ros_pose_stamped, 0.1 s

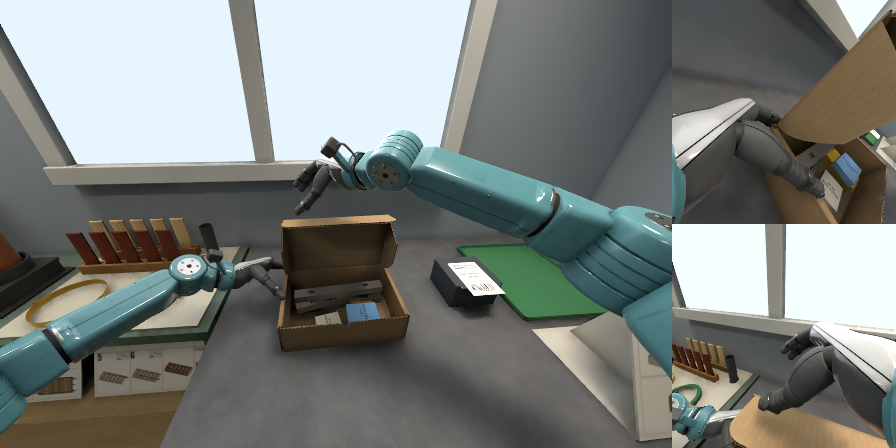R 662 77 1084, 9 72 -69, 96 12 25, 75, tips 15 2 125, 21 92 126, 4 91 125. L 632 111 865, -26 -90 -36, -96 23 14, 96, tips 26 14 122, 21 -105 124, 4 -106 125. Base. Head 0 29. Camera 216 0 1258, 88 0 -48, 0 -100 0
right_pose: {position: {x: 0.6622, y: 0.0766, z: 1.0837}, orientation: {x: -0.573, y: -0.719, z: -0.335, w: 0.207}}
right_gripper: {position: 0.0746}
right_thumb: {thumb_x: 0.0150, thumb_y: 0.0019, thumb_z: 0.1245}
right_index: {index_x: 0.0213, index_y: 0.0916, index_z: 0.1259}
right_middle: {middle_x: 0.0038, middle_y: 0.0914, middle_z: 0.1254}
left_pose: {position: {x: 0.6318, y: 0.1107, z: 0.8654}, orientation: {x: 0.542, y: -0.620, z: 0.306, w: 0.478}}
left_gripper: {position: 0.0960}
left_thumb: {thumb_x: 0.0264, thumb_y: 0.0142, thumb_z: 0.1223}
left_index: {index_x: 0.0210, index_y: -0.1053, index_z: 0.1244}
left_middle: {middle_x: 0.0043, middle_y: -0.1056, middle_z: 0.1250}
base: {forward: 0.0000, left: 0.0000, turn_left: 0.000}
head: {pan: 0.002, tilt: 0.499}

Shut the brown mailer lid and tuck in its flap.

right_pose: {position: {x: 0.6719, y: 0.0789, z: 1.0662}, orientation: {x: -0.576, y: -0.716, z: -0.334, w: 0.211}}
right_gripper: {position: 0.0749}
right_thumb: {thumb_x: 0.0151, thumb_y: 0.0012, thumb_z: 0.1246}
right_index: {index_x: 0.0213, index_y: 0.0918, index_z: 0.1259}
right_middle: {middle_x: 0.0038, middle_y: 0.0916, middle_z: 0.1254}
left_pose: {position: {x: 0.6292, y: 0.1115, z: 0.8525}, orientation: {x: 0.536, y: -0.632, z: 0.311, w: 0.465}}
left_gripper: {position: 0.0958}
left_thumb: {thumb_x: -0.0077, thumb_y: 0.0103, thumb_z: 0.1183}
left_index: {index_x: 0.0209, index_y: -0.1053, index_z: 0.1245}
left_middle: {middle_x: 0.0044, middle_y: -0.1058, middle_z: 0.1259}
